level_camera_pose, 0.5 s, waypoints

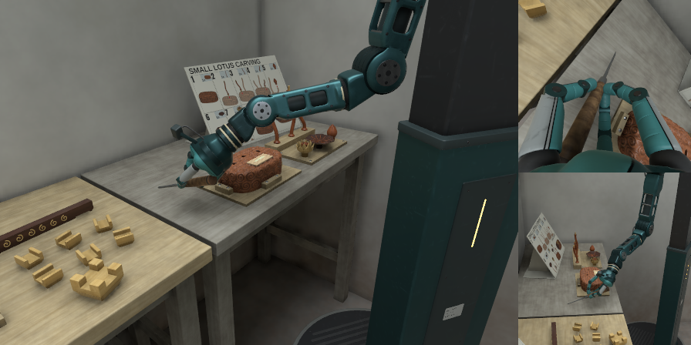R -171 371 770, -59 72 38, 50 -5 86, 10, tips 0 -23 152, 6 3 151, -9 5 152. Base. Camera 443, -1 42 91, 100 1 0
R457593443441572538550495586010t500500500i500500500m500500500 B500500500

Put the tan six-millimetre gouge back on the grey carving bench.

R460603440453580536553493585000t500508496i499496499m505494496
